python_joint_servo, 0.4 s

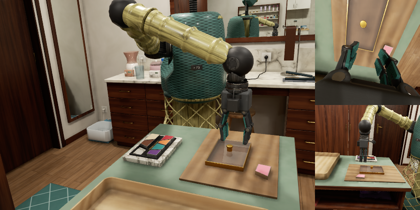R joints 110 12 57 82 -63 -68 -95, 803 72 121, -1 -1 -100, 44 90 -1, 56. Torso joints 605. Base. Camera 1571 -104 464, -95 -8 -29, -6 100 -7
arm.servo_j([1.927, 0.201, 0.997, 1.423, -1.095, -1.180, -1.666])
arm.gripper.move(0.056)
torso.move(0.605)
base.move(0.000, 0.000, 0.000)

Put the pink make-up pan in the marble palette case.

arm.servo_j([1.876, 0.103, 1.012, 1.290, -1.088, -1.173, -1.667])
